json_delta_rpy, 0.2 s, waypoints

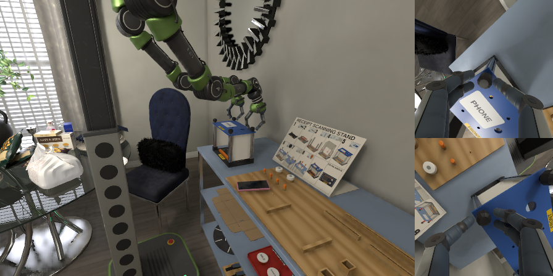R 658 -25 234, -16 10 -98, -82 54 19, 33, tips 0 -26 146, 12 25 146, -12 24 147. L 694 223 234, -13 16 -98, 60 -77 -21, 32, tips 0 25 145, 12 -24 147, -12 -24 147. Base. Camera -84 -915 582, 42 84 -34, 89 -45 -2

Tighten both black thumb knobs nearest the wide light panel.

{"right": {"position": {"x": 1.8, "y": -0.4, "z": -2.3}, "rotation": {"roll": 0.0, "pitch": -0.7, "yaw": 28.0}, "thumb": {"thumb_x": 0.0, "thumb_y": -0.3, "thumb_z": -0.1}, "index": {"index_x": 0.0, "index_y": 0.3, "index_z": -0.1}, "middle": {"middle_x": 0.0, "middle_y": -0.5, "middle_z": 0.0}}, "left": {"position": {"x": 1.5, "y": -1.1, "z": -2.7}, "rotation": {"roll": -0.5, "pitch": -0.4, "yaw": 28.5}, "thumb": {"thumb_x": 0.0, "thumb_y": -0.3, "thumb_z": 0.0}, "index": {"index_x": 0.0, "index_y": -0.1, "index_z": -0.1}, "middle": {"middle_x": 0.0, "middle_y": -0.1, "middle_z": -0.1}}}
